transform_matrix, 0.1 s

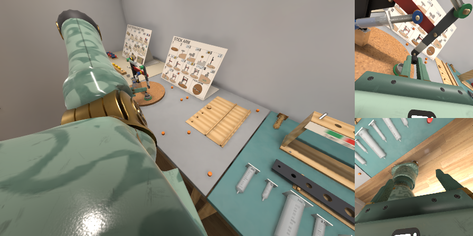R 346 -222 254, 0 0 -100, 0 -100 0, 110. L 225 695 86, 95 25 -19, 31 -85 43, 15. Base. Head 66 46. Camera 160 74 459, 28 64 -72, 91 -41 0
right matrix: 1.000 0.001 -0.004 0.346 0.001 -1.000 0.000 -0.222 -0.004 0.000 -1.000 0.254; gripper: 0.110
left matrix: 0.052 0.308 0.950 0.225 0.465 -0.849 0.250 0.695 0.884 0.429 -0.188 0.086; gripper: 0.015
base: 0.000 0.000 0.000
head: 1.151 0.800

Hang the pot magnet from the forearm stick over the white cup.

left matrix: 0.052 0.308 0.950 0.228 0.465 -0.849 0.250 0.696 0.884 0.429 -0.187 0.086; gripper: 0.000
